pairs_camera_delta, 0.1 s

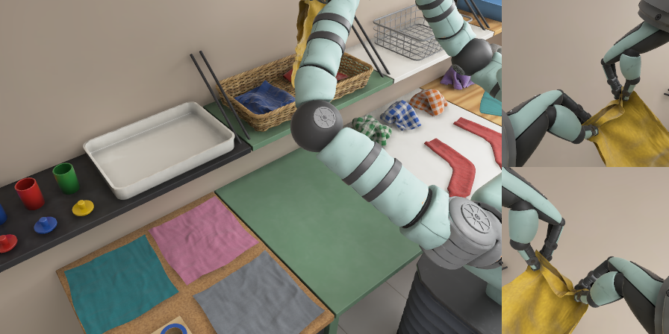R 197 -451 1072, -57 36 74, -54 -84 -1, 0, tips 11 31 105, 19 41 105, 2 40 105. L 139 -412 1031, -10 13 99, 35 93 -9, 0, tips 13 -28 105, 18 -39 104, 2 -38 105. Base. Camera 1028, -4 -76 -65

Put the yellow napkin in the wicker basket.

R: position x=+0 y=+14 z=+15 rotation rx=-1.1 ry=+0.8 rz=-0.9 grip=+1 thumb thumb_x=+4 thumb_y=+23 thumb_z=-9 index index_x=-3 index_y=-13 index_z=-6 middle middle_x=+1 middle_y=-6 middle_z=-3 | L: position x=-1 y=+15 z=+13 rotation rx=-1.4 ry=+0.2 rz=-0.9 thumb thumb_x=+1 thumb_y=-20 thumb_z=-7 index index_x=-2 index_y=+13 index_z=-6 middle middle_x=+2 middle_y=+6 middle_z=-3 | base forward=+0 left=+0 turn_left=+0.0
